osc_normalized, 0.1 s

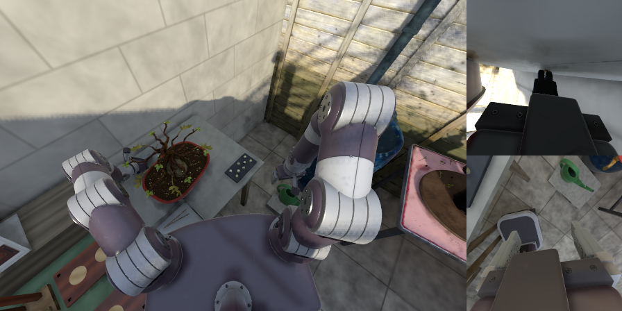R 303 -282 132, 12 -5 -99, -1 -100 5, 94. L 594 376 20, 78 -31 -55, 36 93 -1, 2. Base. Camera 12 -10 812, 55 -8 -83, -15 -99 0

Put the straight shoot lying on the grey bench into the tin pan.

[0.000, 0.000, 0.000, 0.000, 0.000, 0.000, -1.00, -0.031, 0.020, 0.073, 0.000, 0.000, -0.044, 1.00, 0.000, 0.000, 0.000]
